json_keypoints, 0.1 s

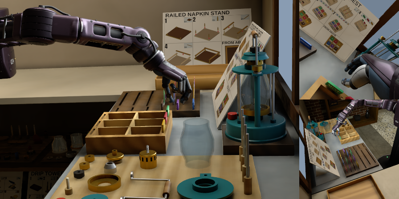R 617 -341 920, 4 7 -100, 97 -22 2, 19, tips 13 24 105, 20 55 106, 5 55 106, -8 33 55, -18 32 50. Base. Camera 402 -1701 1263, 10 97 -24, 99 -12 -6
{"arm": {"points": [612.7, -349.1, 1039.3, 598.4, -336.5, 919.3, 636.0, -345.1, 920.1], "thumb": [12.9, 23.8, 104.9], "index": [20.2, 54.7, 105.8], "middle": [4.7, 55.2, 105.5], "ring": [-8.1, 33.3, 55.1], "little": [-17.6, 32.4, 50.1]}, "base": [0.0, 0.0, 0.000]}

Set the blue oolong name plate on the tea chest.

{"arm": {"points": [640.6, -293.2, 1034.4, 626.0, -279.1, 914.6, 663.5, -287.4, 915.2], "thumb": [12.9, 23.9, 104.9], "index": [20.3, 54.7, 105.8], "middle": [4.7, 55.1, 105.5], "ring": [-8.1, 33.5, 55.2], "little": [-17.4, 32.4, 50.2]}, "base": [-0.1, -0.1, 0.000]}
